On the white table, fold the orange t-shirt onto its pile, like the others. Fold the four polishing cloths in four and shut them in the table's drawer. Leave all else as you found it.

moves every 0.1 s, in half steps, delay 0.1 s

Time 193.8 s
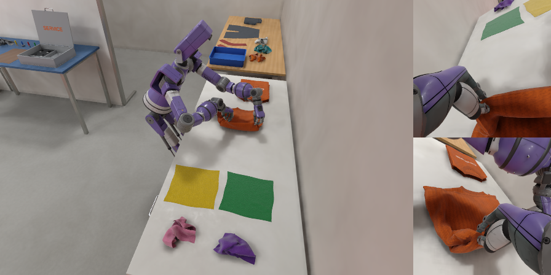C542 R538775607502600503583497556000t516546621i526557626m505558625r487552621e470731534 L592776596497600504469496595002t515468624i521451625m502453626r487453621e534738666

R500540500e503554501 L502536499499500498500e502554499
R500534500i494480491e503552501 L502532499e502550499
R500524500499500498500e504546500 L502520499e504544499
R503508501e504526500
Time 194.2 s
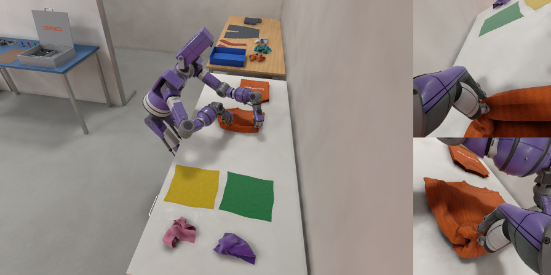C542 R538782607503600503583496556000t515546621i524557626m505558625r487552621e470742533 L592783596498600503469496595002t515468624i521451625m502453626r487453621e534749666

R502500499i497478490e503508501 L500500500
hold
hold
hold
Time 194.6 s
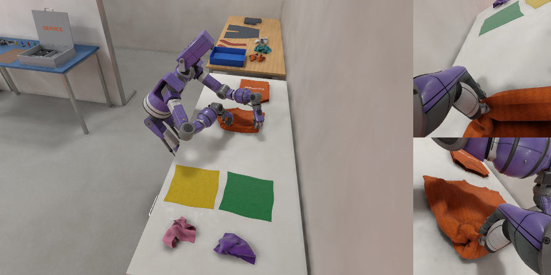C542 R539782607503600502583496556000t512546621i518559626m504558625r487552621e470743533 L592782596498600503469496595002t515468624i521451625m502453626r487453621e535749666

Rr500499500
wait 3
R499502498 L501502497
R498504494500498500500 L500504494502500499500
R498508488 L498508488
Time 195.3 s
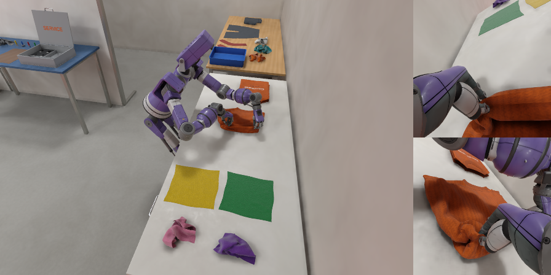C542 R538783606503600502582496556000t512546621i518559626m504558625r487551622e470743533 L592783596498600504469496595002t515468624i521451625m502453626r487453621e535749665

R496510482501498497500 L496510482502502499500
R496512478501498497500 L497512480504502500500
R497510480502498499500 L498512482
R497512480502498499500 L495512481503500501500e503484490
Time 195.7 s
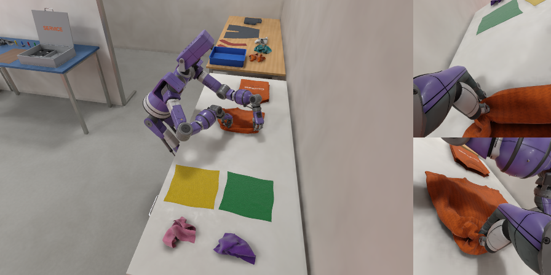C542 R538785602505600503582494558000t512546621i518559626m504558625r487551622e466742531 L592785592498600506470493595002t515468624i521451625m502453626r487453621e534747662

R496512482500496500500 L496510482503502501500e505482492
R497510486500498500500 L500508487e504486492
R498506490 L498506490502500499500e502492495
L500504496
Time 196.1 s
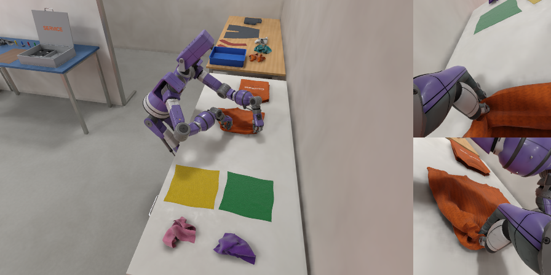C542 R537786599505600504581494559000t512546621i518559626m504558625r487551621e463741530 L591786589498600508471491595002t515468624i521451625m502453626r487453621e535744660

R499502498500498500500
hold
R500502500500500500500
hold
hold
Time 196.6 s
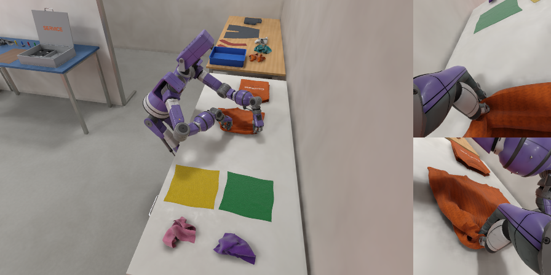C542 R537787599505600504580493559000t512546621i518559626m504558625r487551621e463741530 L591787589498600508470491595002t515468624i521451625m502453626r487453621e535744660

Rt507524487 Lt504463483
Rt506513494i502486494m500495497r500506501 Lt503473490i498512494m502503496r499493501
Rt504491501i503503498m500507499r500512500 Lt501495498i500490501m501486500r499484501
Rt503475504i502514500m500513500r500522500 Lt500511501i500477501m500475501r500476501
Rt503471504i501516500m501515500 Lt500516501i501478500m501480500r500483500
Rt501476503i500517501m500512501r500513500 Lt500519501i500481498m502485499r502491499
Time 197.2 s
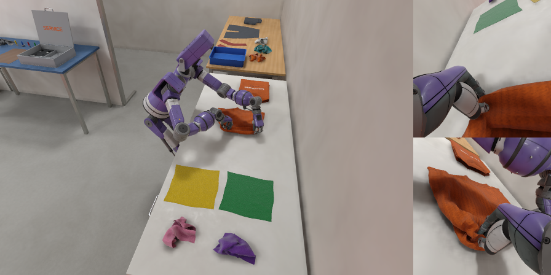C542 R537787599505600504580494559018t515533623i521565625m504567625r487567622e462741530 L591787589498600508470491595019t515470624i521437626m503436626r487435623e535744660

Rt500491501i500511500m500505500r500505500 Lt500513500i500493499m501493499r501493499
Ri500507499 Lt500508499
Rt500502500 Lm500499500
Ri500501500 Lt500502499i500501500
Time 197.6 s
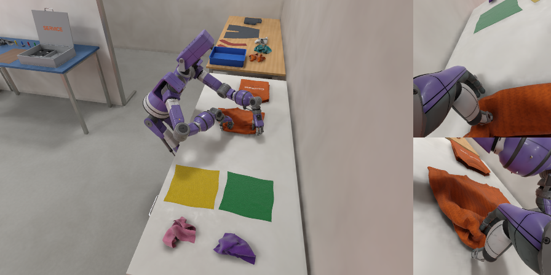C542 R537787599505600504580494559044t515518625i521579625m504574625r487575622e462741530 L591787589498600508470491595046t515486624i521425625m504425625r488426622e535744660

Ri500499500 Lt500498500
Ri500496501 Lt500495501
Ri500495501 Lt500495501
hold
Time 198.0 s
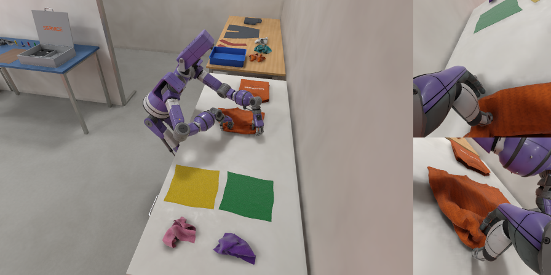C542 R537787599505600504580494559042t515519625i521577625m504574625r487575622e463741530 L591787589498600508470491595042t515483624i521425625m504425625r488425622e535744660

Lt500498500
hold
hold
Lt499499500
hold
Lt499499500
hold
Lt500499500
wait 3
R500490500 L500490500
R500478500498502501500 L500478500498500501500e508494510
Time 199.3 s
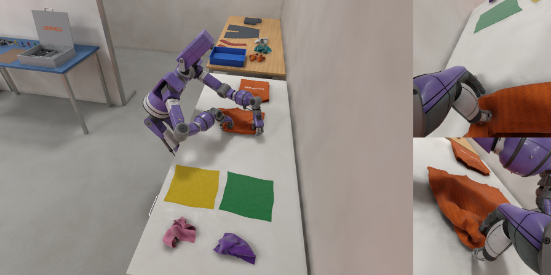C542 R537786599505600504580494559041t515519625i521575626m504574625r487575622e463741530 L591786589498600508470491595040t515480624i521425625m504425625r488425622e535743660

R500462500498504501500 L500462500497498499500e513488517
R501452502499504503500 L499452503497496499500t500501500e513488517
R502444499499504503500 L498444501496496500500
R501446502497506503500 L498446501496494500500
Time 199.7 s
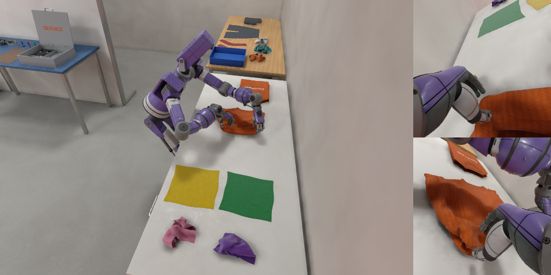C542 R537777599504600503582495557040t515519625i521575626m504574625r487575622e465737529 L591777589498600506468494595040t515481624i521425625m504425625r488425622e538741663

R500448504499510503500 L500444506496488500500
R500452511499512503500 L501450515497484499500
R498454518499512503500 L503452525497482499500
R496456523499514503500 L504452535498482501500
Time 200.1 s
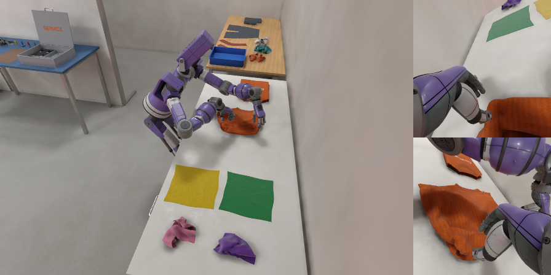C542 R537766601502600501587498550040t515519625i521575626m504574625r487575622e470734530 L591765592499600503459497591040t515481624i521425625m504425625r488425622e539741667

R494458530500514500500 L506456545498482501500
R494462536498514501500 L506458551497482499500
R494466543499512503500 L508462561497482499500
R491470546499512503500 L508464567497484499500
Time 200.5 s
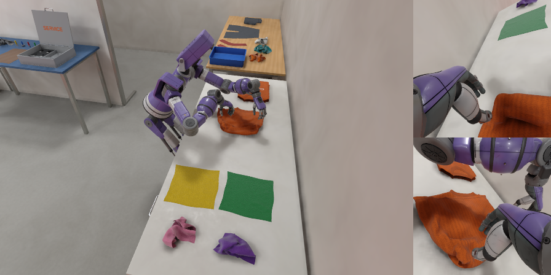C542 R535758609501600500591499541040t515519625i521575626m504574625r487575622e479732534 L592756603499600501446499584040t515481624i521425625m504425625r488425622e541742675

R491476546499512503500 L508472567500484500500
R492482543500510500500 L507478559500486500500
R495488534500508500500 L506484547500490500500
R496492523 L504490535500494500500
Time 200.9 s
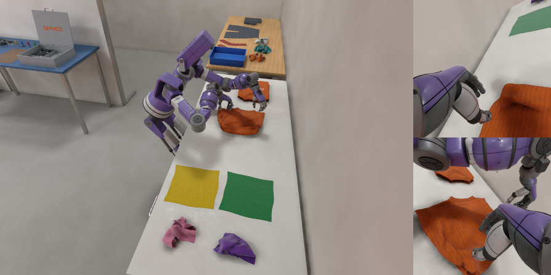C542 R534753617501600500594499534040t515519625i521575626m504574625r487575622e489730540 L594751615500600500438500579040t515481624i521425625m504425625r488425622e542743684

R498496511 L502496516
R500500504500500500500 L502500506500498500500
hold
hold
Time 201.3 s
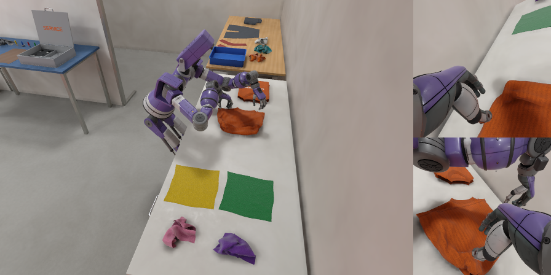C542 R534753619501600500594500533040t515519625i521575626m504574625r487575622e491730542 L594751618500600500437500577040t515481624i521425625m504425625r488425622e542743685

hold
B499505496
B498512489
B496520482
B495527477
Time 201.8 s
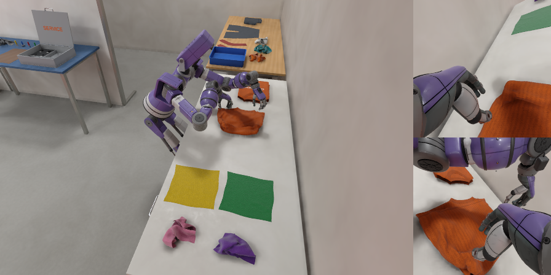C542 R533753620501600500595499531040t515519625i521575626m504574625r487575622e488730545 L594751617500600500438500579040t515481624i521425625m504425625r488425622e543743686

B494531474
B494531474
B495529475
B496523479
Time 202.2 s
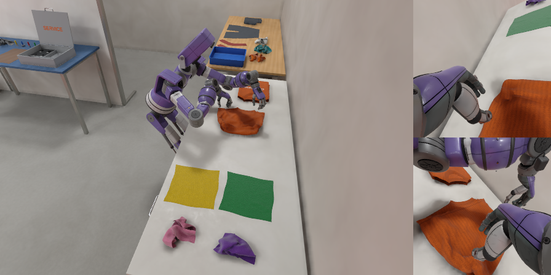C542 R533753626501600500597500524040t515519625i521575626m504574625r487575622e482730554 L593750619500600500444500583040t515481624i521425625m504425625r488425622e548743691

B497517485
B499508493
hold
R499500496 L499500496
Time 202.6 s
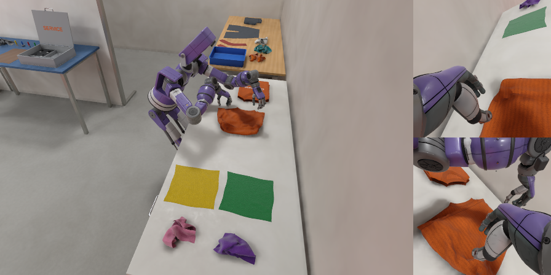C542 R533753629500600500598500520040t515519625i521575626m504574625r487575622e480730558 L593750619500600500448500585040t515481624i521425625m504425625r488425622e550743693

hold
hold
hold
hold
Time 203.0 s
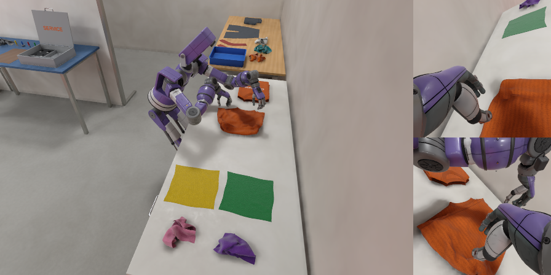C542 R533753628501600500598500520040t515519625i521575626m504574625r487575622e480730557 L593750619500600500448500585040t515481624i521425625m504425625r488425622e550743693

R501500508500498500500t500501500i500497500m500499500r500499500 L505502507500502500500t500499500i500501500m500501500r500501500
R501502519500496500500t500503500r500497500 L511504517t500497500r500502500
R501504532500494500500t500510498i500493498m500497499 L519508527500504500500t501488498i500506499m500503499
R500508540500492500500t500503499i500498499m500499500 L525510533500506500500t500497500i500501500m500501500r500502500
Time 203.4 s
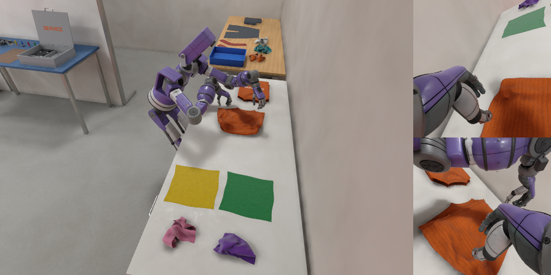C542 R533753631500600500597500522037t515521625i521572626m504574625r487573622e483730560 L594751621500600500449500586038t515479624i521426625m504426625r488426622e550744695

R500512547500490500500t500499500i500501500m500499500 L530516540500508500500t501490498i500506499m500504499
R499514549500490500500 L530520542500510500500t500505501i500499501m500501501
R500518551500488500500 L531522544500510500500
R499522549500488500500 L530524540500508500500
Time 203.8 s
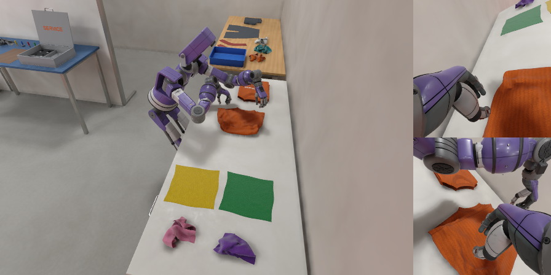C542 R533756641500600500596500529035t515522624i521572625m504572625r487572622e490732566 L600754630500600500454500589029t516473624i521430625m504429625r488428622e551744701

R499524545502488499500 L527528539500508500500i500499500
R498526541503488501500 L526530535500510500500
R497528539500488500500 L525530533500510500500
R499528537500490500500 L522532530500510500500
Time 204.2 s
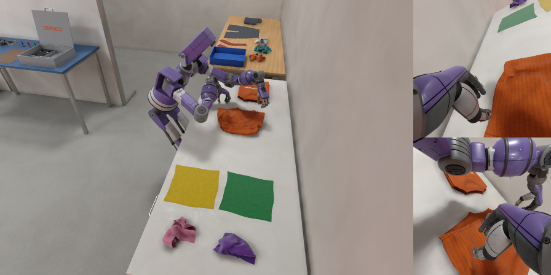C542 R532761650500600500593500538036t515522624i521572625m504572625r487572622e493736571 L606760638500600500461500592035t515478624i521428626m504429626r488428622e550745705

R497530533500490500500 L521534528500508500500
R497532527500488500500 L518534525500508500500
R496534525500488500500 L516536522500508500500
R496538523500488500500 L516540520502508499500
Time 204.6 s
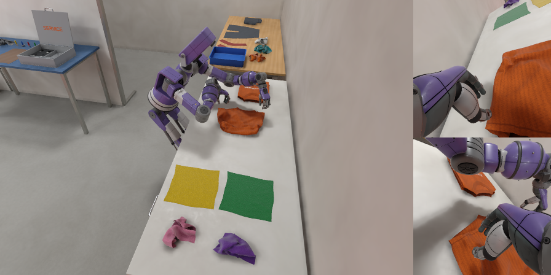C542 R532768657500600500589500545036t515522624i521572625m504572625r487572622e494739575 L610768643500600500467500594035t515478624i521428625m504429626r488428622e550746708

R495542521502488499500 L515544518500508500500
R496546518502490499500 L513548517500508500500
R497546514500492500500 L511546513500508500500
R498542511500492500500 L508540510499506498500
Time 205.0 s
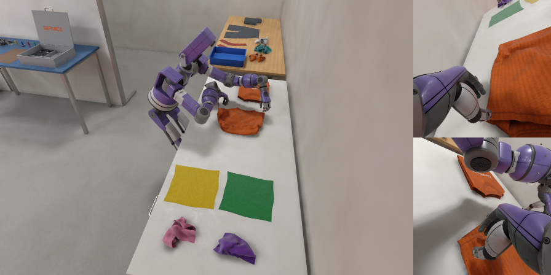C542 R531777661500600500585500552036t515522624i521572625m504572625r487572622e493744576 L613777647500600500472500596035t515478624i521428625m504429626r488428622e549747708

R496534508500492500500 L507532506499504498500
R498522505 L504522505
R499512503500498500500 L501512502500502500500
L500504500
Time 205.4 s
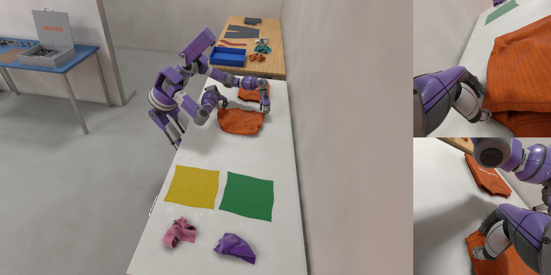C542 R531783663500600500583500556036t515522624i521572625m504572625r487572622e492747577 L615783649500600500475500597035t515478624i521428625m504429626r488428622e549748708

hold
hold
R499502498 L499502498
R499504496 L499504496
R498508494 L498508494
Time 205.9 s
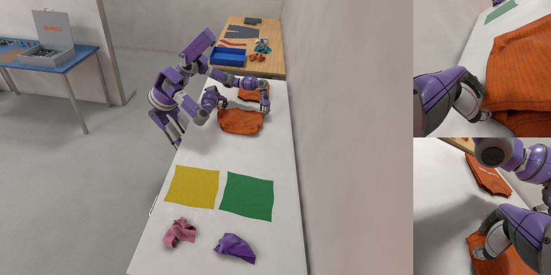C542 R531784663500600500583500556036t515522624i521572625m504572625r487572622e491747576 L615784648500600500476500597035t515478624i521428625m504429626r488428622e549748707

R498512494 L497510491
R495514493 L496512489
R495512493 L497510491
R498508494 L497508492
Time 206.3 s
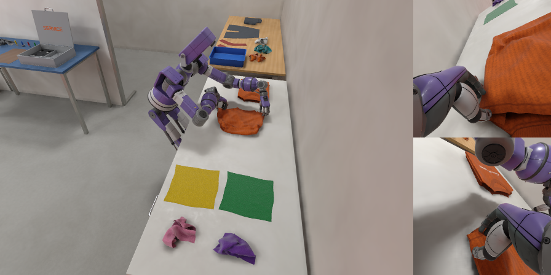C542 R530786662500600500583500556036t515522624i521572625m504572625r487572622e490748575 L614786646500600500476500597035t515478624i521428625m504429626r488428622e548749706

R499506496 L498506494
hold
hold
hold
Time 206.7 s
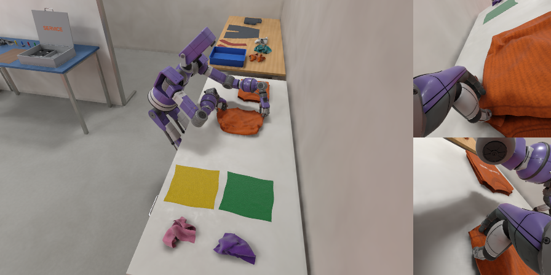C542 R529787661500600500583500556036t515522624i521572625m504572625r487572622e489748575 L614787645500600500476500597035t515478624i521428625m504429626r488428622e548749706

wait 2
R500502500 L500502500
R500504500 L500504500
R500506500 L500506500
R500506500 L500506500
R500506500 L500506500
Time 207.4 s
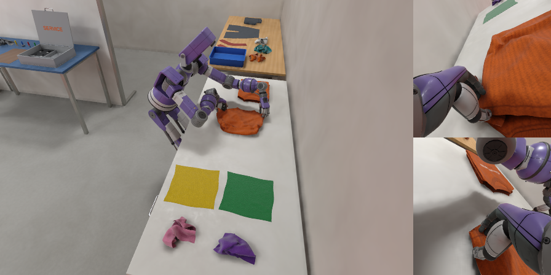C542 R530788661500600500583500556036t515522624i521572625m504572625r487572622e489749575 L614788645500600500476500597035t515478624i521428625m504429626r488428622e548750706

L500506500
R500504500
L500504500
hold
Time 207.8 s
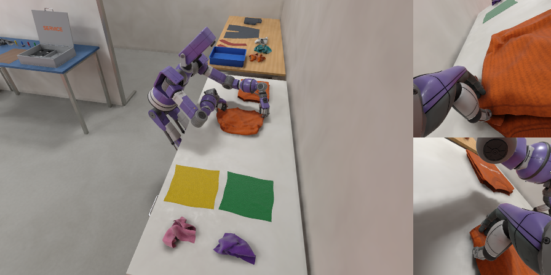C542 R529789661500600500583500556035t515522624i521572625m504572625r487572622e488749575 L614788645500600500476500597035t515478624i521428625m504429626r488428622e548750706

Rm500500501
Lt499500500
hold
R500504500t500505500i500495500m500495500r500495500 Lt500495500i500505500m500506500r500505500
L500504500
Ri500495500m500495500r500495500 L500506500t500495500i500505500m500506500r500505500
Rt500504500i500494500m500495500r500495500 Lt500495500i500506500m500506500r500505500
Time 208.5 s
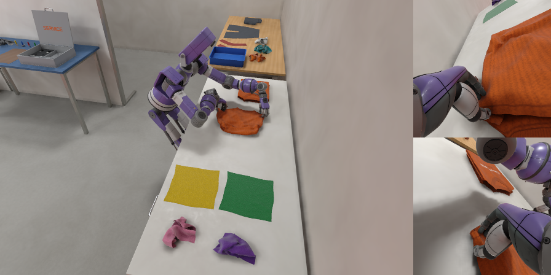C542 R530789661501600500583500556027t515526624i521567625m504568625r487567622e488749575 L613789645500600500476500597027t515475625i521432626m504434626r488433622e548750706

R499506498t500504500m500495500r500495500 Lt500495500i500506500m500506500r500505500
Ri500494500m500495500r500495500 Lt500495500i500507500m500506500r500505500
Rt499504500i500494500m500495500r500495500 Lt500494499i500507499m500506499r500505500
Rt499504500i500494500m500495500r500495500 Lt500494499i500508499m500506499r500505500
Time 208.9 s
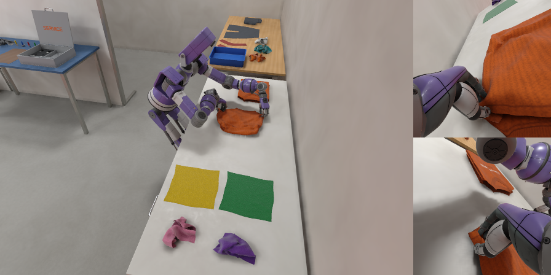C542 R530789661501600500583499556018t515529624i521561626m504563625r487562622e488749575 L613789645500600500476500597018t515472625i521437626m504441626r488438622e548750706

Rt500504500i500494500m500495500r500494500 Lt500493499i500508499m500506499r500505500
Rt500505500i500493500m500495500r500494500 L500506500m500505500r500505500
Rt500505500i500493499m500495500r500494500 Li500506500m500505500r500505500
Rt500506500i500492499m500495500r500494500 Lt501499500i500507500m500505500r500505500
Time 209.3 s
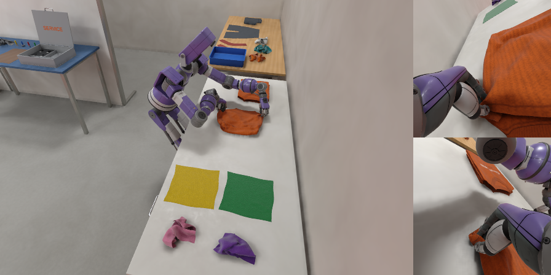C542 R530789661501600500583499556008t515533625i521555626m504558625r487555622e488749575 L613789645500600500475501597010t514469625i521443626m504446626r488445622e548750706

Rt500507499i500492498m500495500r500494500 L500508500m500506500r500505500
R500506500t500507499m500495500r500494500 Li500509498m500506500r500505500
Rt500508499m500495500 L501506502t501489497i499509497m500503498r500506500
Rt500503499i500498499m500494499 Lt503474492i498516494m500506496
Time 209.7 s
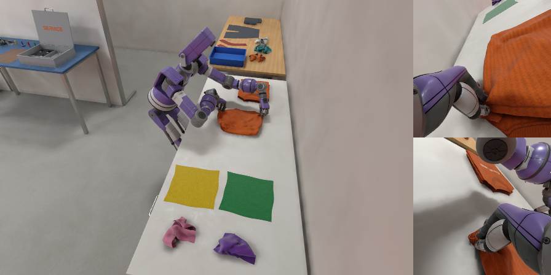C542 R530789661501600500583499556002t515536625i521551626m504553626r487548622e488749575 L614789645500600499476501597005t514470625i522449626m504452626r488451622e548750706

R499506498t501510497i499495498m500497499 Lt505463484i497521490m501509494
Rt502524491i498486495m501494497 L500508500t505462482i498522489m501511494
Rt504536483i497479491m501491495 Li498522489
Rt505538480i498477488m501490494 L500506500m500512493
